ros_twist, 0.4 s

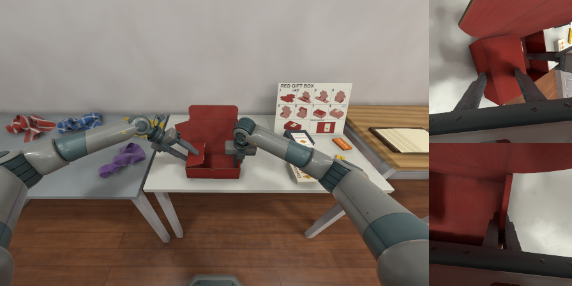R 634 -108 817, 16 -1 -99, -1 -100 0, 9. L 630 116 888, 11 -63 -77, -11 -77 62, 67. Base. Head 0 43. Camera 138 1 1436, 72 0 -69, 1 -100 0

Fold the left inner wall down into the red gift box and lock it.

right_twist: {linear: {x: 0.000, y: 0.000, z: 0.000}, angular: {x: 0.00, y: 0.00, z: 0.00}}
right_gripper: {position: 0.000}
left_twist: {linear: {x: 0.001, y: -0.011, z: -0.040}, angular: {x: 0.43, y: -0.02, z: 0.08}}
left_gripper: {position: 0.066}
cmd_vel: {linear: {x: 0.000, y: 0.000}, angular: {z: 0.000}}
head: {pan: 0.00, tilt: 0.00}
